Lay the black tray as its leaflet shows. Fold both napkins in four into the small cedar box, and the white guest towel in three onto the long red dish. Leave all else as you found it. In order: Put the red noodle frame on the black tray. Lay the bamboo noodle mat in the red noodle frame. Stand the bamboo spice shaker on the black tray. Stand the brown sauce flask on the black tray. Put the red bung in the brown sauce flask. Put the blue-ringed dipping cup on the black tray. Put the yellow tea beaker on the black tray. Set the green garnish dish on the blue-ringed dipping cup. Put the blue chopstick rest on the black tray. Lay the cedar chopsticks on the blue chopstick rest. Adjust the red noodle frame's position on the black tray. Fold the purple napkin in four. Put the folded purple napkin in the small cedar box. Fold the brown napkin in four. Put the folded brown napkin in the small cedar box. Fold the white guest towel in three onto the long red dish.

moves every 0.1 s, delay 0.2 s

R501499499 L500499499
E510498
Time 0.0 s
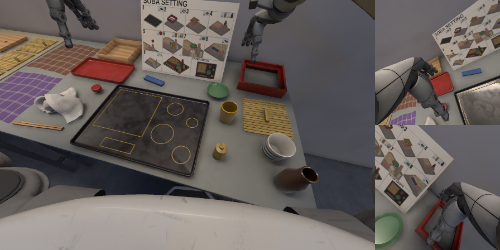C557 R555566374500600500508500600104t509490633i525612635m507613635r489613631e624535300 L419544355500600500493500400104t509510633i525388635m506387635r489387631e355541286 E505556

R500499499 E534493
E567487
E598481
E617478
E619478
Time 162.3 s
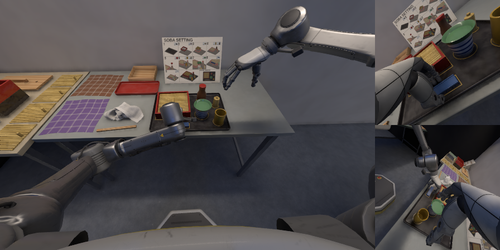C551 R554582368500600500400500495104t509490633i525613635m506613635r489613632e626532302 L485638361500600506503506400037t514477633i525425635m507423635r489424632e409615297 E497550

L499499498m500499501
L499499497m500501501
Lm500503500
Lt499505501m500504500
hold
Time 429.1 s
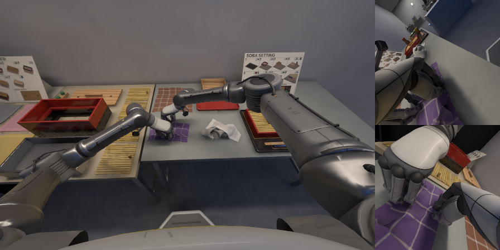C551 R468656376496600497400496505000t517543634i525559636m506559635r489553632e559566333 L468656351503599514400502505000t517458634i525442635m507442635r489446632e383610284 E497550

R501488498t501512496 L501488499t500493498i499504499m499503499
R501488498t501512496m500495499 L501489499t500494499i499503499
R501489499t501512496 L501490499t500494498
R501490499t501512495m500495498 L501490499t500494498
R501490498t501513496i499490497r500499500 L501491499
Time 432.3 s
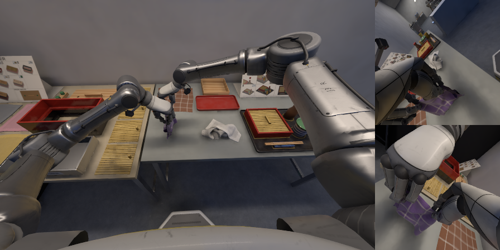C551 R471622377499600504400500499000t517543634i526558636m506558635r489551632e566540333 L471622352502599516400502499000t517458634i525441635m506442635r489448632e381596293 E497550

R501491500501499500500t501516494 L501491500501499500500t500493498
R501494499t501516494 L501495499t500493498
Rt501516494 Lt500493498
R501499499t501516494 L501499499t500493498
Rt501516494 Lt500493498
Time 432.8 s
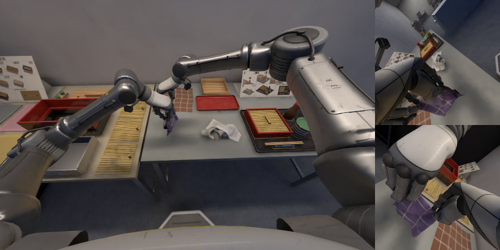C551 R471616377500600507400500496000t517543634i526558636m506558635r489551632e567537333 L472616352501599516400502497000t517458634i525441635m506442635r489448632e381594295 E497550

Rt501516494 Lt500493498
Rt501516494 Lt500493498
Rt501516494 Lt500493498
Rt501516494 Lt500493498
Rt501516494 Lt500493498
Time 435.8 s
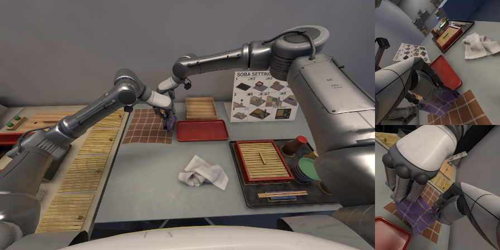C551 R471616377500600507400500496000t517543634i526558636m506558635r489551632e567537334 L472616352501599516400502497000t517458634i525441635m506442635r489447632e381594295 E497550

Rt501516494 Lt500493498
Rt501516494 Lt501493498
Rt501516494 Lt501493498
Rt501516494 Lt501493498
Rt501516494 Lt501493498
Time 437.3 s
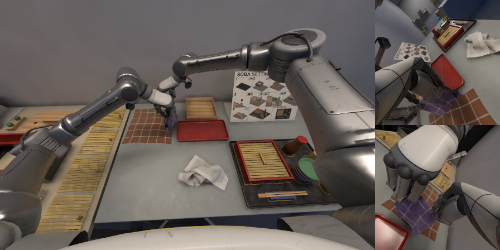C551 R472616381500600508400501497000t517543634i526558636m506558635r489551632e566538333 L473616356501599516400502497000t517458634i525441635m506442635r489448632e383593297 E497550

R505499516503500499500t501516494 L505499517500500499500t501493498
R506499517503500499500t501516494 L505499517t501493498i499505499m500503499
R505499516504500499500t501516494e491504501 L505499517t501491497i499506498m500504499
R505499516504500499500t501516494 L506499516501500499500t501492498i499505498
R505499515503500499500t501516494 L505498516t501490497i499506498
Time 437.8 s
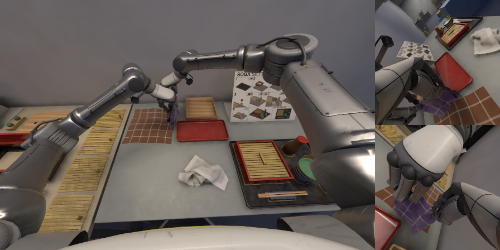C551 R474616390502599514400503496000t517543634i526558636m506558635r489551632e564541334 L475616366503599515400504497000t517458634i525441636m506442635r489447632e388592302 E497550

R506500515503500499500t501516494 L505499516t501488496i498507498m500505498r500501499
R507500516504501499500t501516494 L507500516t501492497i499505498m500504498
R508501515503501499500t501516494 L508500516500499499500t501491497i499506498
R509501514502500499500t501516494 L509501515500500498500t501489497m500504498
R510502514501500498500t501516494 L510502514t501488496i498507497m500505498
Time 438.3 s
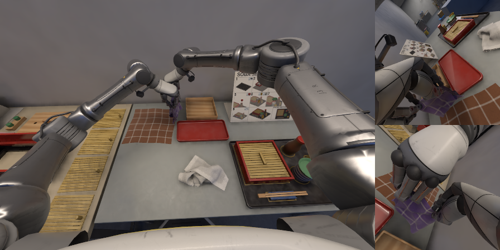C551 R477617400504598520400505497000t517543634i526558636m506558635r489551632e561543334 L478617375504599516400505497000t517459634i525442636m506443636r489448631e395590307 E497550

R511503513t501516494 L511502513501500499500t501489497i498506498
R511503512t501516494 L511503513501500498500t501488496i498507497
R511503513501501498500t501516494 L511503513t501486495i499508497
R512503512t501516494 L512503512501500499500t501488496i499507497
R512503511500500498500t501516494 L513504512501500499500t501489497i499506498m500504498
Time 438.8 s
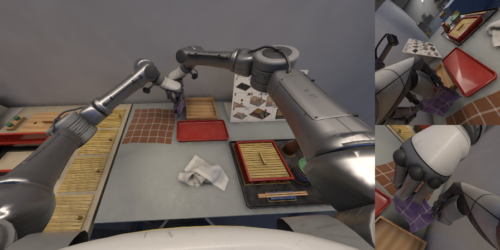C551 R482619408506598521400507497000t517543634i526558636m506558635r489551632e557548334 L483619384507599515400508498000t517459635i524442636m507443636r489448631e402589311 E497550

R514504510500500498500t501516494 L513504510501500498500t501488496i499507498m500505498
R515503508501501498500t501516494 L515503508t501489497i499506498
R517503504501501498500t501516494e495502500 L516503505500500499500t501491497m499504498
R518503502t501516494 L518504502500500498500t501490497
R518503500500500498500t501516494 L518504501501500498500t501491497
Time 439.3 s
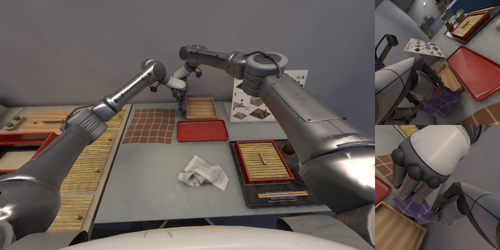C551 R489621415510597521401510498000t517543634i526558636m506558635r489551632e553552334 L490621390510598516401510498000t517459635i525442636m507443636r489448631e411588314 E497550

R518504499500500498500t501516494 L518504500t501491497
R518504499501501498500t501516494 L517504500501500499500t501491497
R518505498t501516494 L517505500500500498500t501491497
R518505498500500498500t501516494 L517505499500500498500t501491497
R517506499t501516494 L517506499501500498500t501491497
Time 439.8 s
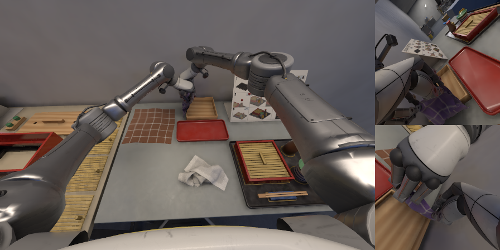C551 R499624417513597521401513499000t517543634i526558636m506558635r489551632e558551334 L500624392513598516401513498000t517459635i525442636m506443636r489448631e418590316 E497550

R516506498500500498500t501516494 L516507500501500498500t501491497
R516507498500501498500t501516494 L517507499500501498500t501491497
R517507499500501498500t501516494 L516507499500500498500t501491497
R517507499500500498500t501516494 L516507499501500498500
R515507498500500498500t501516494e497504500 L515508499501500498500
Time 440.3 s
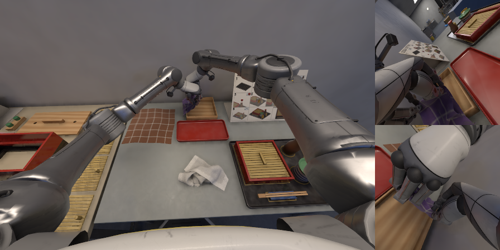C551 R508628417516596521401516500000t517543634i526558636m506558635r489551632e563553334 L509628393516597516401517499000t517459634i525443636m506443636r489448631e425591317 E497550

R514508498t501516494 L515508499
R515509499501501498500t501516494 L514510499500500499500
R515510498t501516494 L515510499500500498500
R515510499500500498500t501516494 L514510500501500498500
R514510499t501516494 L514510499
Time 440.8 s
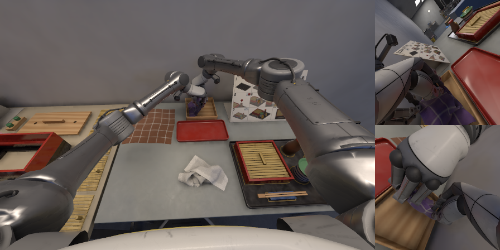C551 R517634418519596521402520500000t517543634i526558636m506558635r489551632e566556333 L518634393519597516402520499000t517459634i525443636m506443636r489448631e433593317 E497550

R512511498500500499500t501516494 L512511499501500499500
R512512498500501498500t501516494 L512511499
R511512498t501516494 L510512499500500498500
R509511498501500499500t501516494 L509511498t501490497m500504498
R507510498501500499500t501516494 L506510498t501491497
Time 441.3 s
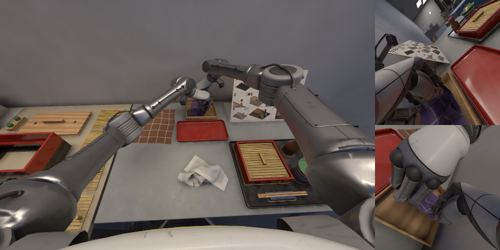C551 R524640419522595521402522501000t517543634i526558636m506558635r489551632e568560333 L525640394521596516402522500000t517459634i525443636m506443636r489448631e440595316 E497550

R504507497t501516494 L504507498
R502503497t501516494 L502504499501500499500
Rt501516494 Lt501491498
Rt501516494 L499499498500500500500t501491498
Rt501516494 Lt501491498
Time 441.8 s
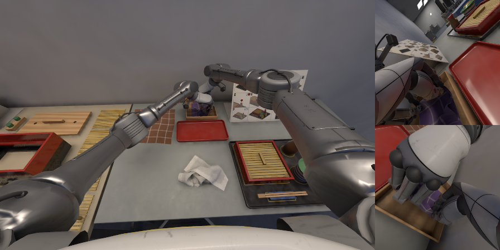C551 R528646419523595521403523501000t517543634i526558636m506558635r489551632e568563332 L529646394523596516403524500000t517459634i525443636m507443636r489448631e445596315 E497550

Rt501516494 Lt501491497
Rt501516494 Lt501491497
Rt501516494 L499498498t501491497
R498498496t501516494 L498498497t501491497
Rt501516494 Lt501491497
Rt501516494 Lt501491497
Rt501516494 L499498498t501491497
Rt501516494 Lt501491497
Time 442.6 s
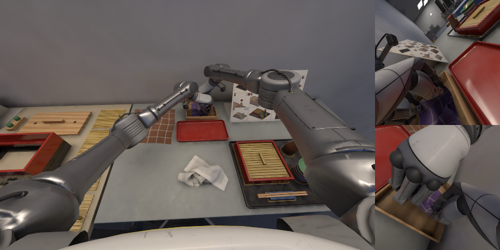C551 R528646418523595521403523501000t517543634i526558636m506558635r489551632e568563332 L529646394523596516403524500000t517459635i525443636m507443636r489448631e445596315 E497550

Rt501516494 Lt501491497
R501498497t501516494 L500499498
R502499497t501516494 L501499498t501491498
R504501497t501516494 L504500498t501491498
R505502497500500499500t501516494 L505502498
R506502497t501516494 L506503497t501491497
R506502497t501516494 L505503498t501491497
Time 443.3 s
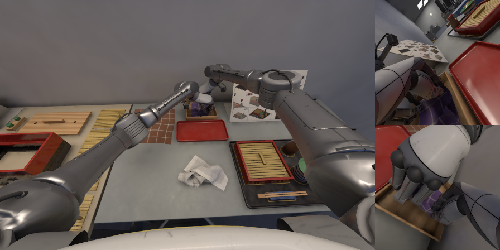C551 R529646418523595521403523501000t517543634i526558636m506558635r489551632e569563332 L530646394523596516403524500000t517459635i525443636m507443636r489448631e446596315 E497550

R506503497t501516494 L505502498t501491497
R505503497t501516494 L504503498t501491497
R503502498t501516494 L503502498t501491497
R501500498t501516494 L501501498t501491497
R500499497t501516494 Lt501491497
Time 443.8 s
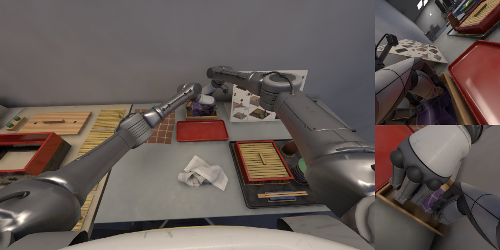C551 R532649418524595521403524501000t517543634i526558636m506558635r489551632e570565331 L533649393523596516403524500000t517459635i525443636m507443636r489448631e450595315 E497550

Rt501516494 Lt501491497
Rt501516494 L499498498t501491497
Rt501516494 Lt501491497
Rt501515495m500495498 Lt501491498i499505499
Rt501509497i498495498m500499499r500505500 L500497498t500496498i499500499m500500499r500496501
R499496497t499497499i499505499m500507499r500512500 L500496498t499504500i500493500m500492500r500491500
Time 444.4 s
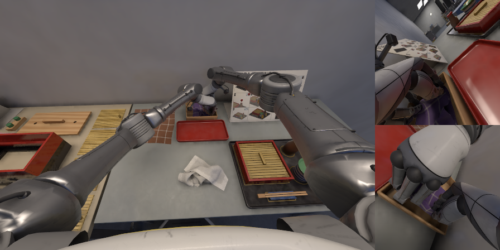C551 R533649418524595521403524501000t517543634i526558636m506558635r489551632e570565331 L534649394523596516403524500000t517459634i525443636m507443636r489448631e451595315 E497550

R500495497t498489500i499512500m500511500r500516501 L500495497t498510500i500487500m500487500r500486500
R500494497t498487500i500513500m500511500r500510499e493496502 L500494497i500488500m500488500r500490499
R500493497t498491501i500508501r500508499e494496502 L500493498m500494500r500490500
R500491498i500502500m500502500 L499493499i500498500
R500492498 L499492498
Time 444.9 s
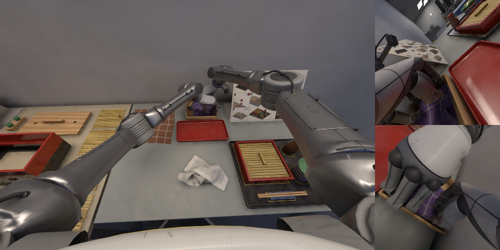C551 R533648418524595521403524501022t516532634i525570635m507570635r489567631e571564332 L534647393523596516403524500022t515468635i525430635m507430635r489434631e451595315 E497550

R500492498 L499492498
R499492497 L499492498
R499492497 L499492498
R499492498 L499493498
R500493498 L499494498
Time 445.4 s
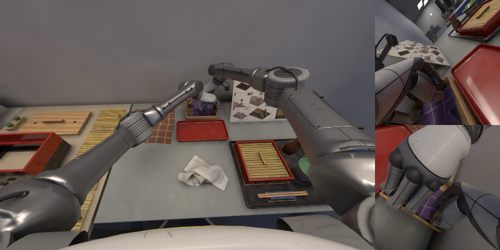C551 R533644418524595521403524501024t515530635i525570635m507571635r489571631e572561332 L535644393523596516403524500024t515469635i525429635m507429635r489429631e450594316 E497550

R500495498 L499495498
R500496497 L499496498
L499497498
hold
hold
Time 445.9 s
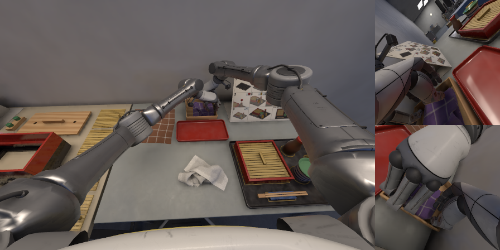C551 R534642418524595521403524501024t515530635i525570635m507571635r489571631e573559332 L535642394523596516403524500024t515469635i525429635m507429635r489429631e449593316 E497550

R498495497t500499500i500501500m500501500r500502500 L496493497t500501500r500499500
R497491497500500501500t499496500i500505500m500505500r500505500 L493486495500499502500t499504500i500496500m500496500r500496500
R496486497t499493499i500508500m500508500r500508500 L490478493499499504500t499507500i500493500m500492500r500492500
R496483496500500501500t499493499i500507500m500507500r500507500 L485474491498498504500t499508500i500492500m500492500r500492500e482491506
R495481495500500502500 L477478491497494505500
